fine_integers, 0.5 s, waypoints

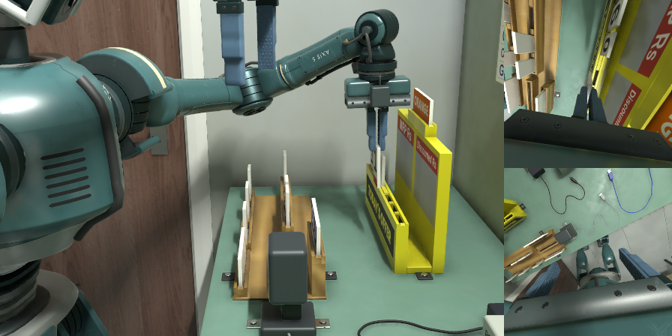R 352 -8 398, 0 0 -100, 0 -100 0, 110. L 449 439 194, 3 1 -100, 96 26 3, 5. Base. Camera 560 -674 495, -29 91 -30, 96 29 -3
35232,-755,39809,-31397,4,-13,11000,44934,43947,19364,18987,24792,408,523,0,0,0

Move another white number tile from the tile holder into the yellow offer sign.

35207,-756,39825,-31395,4,-4,11000,46855,44553,17627,18981,24734,499,23,-1,1,0
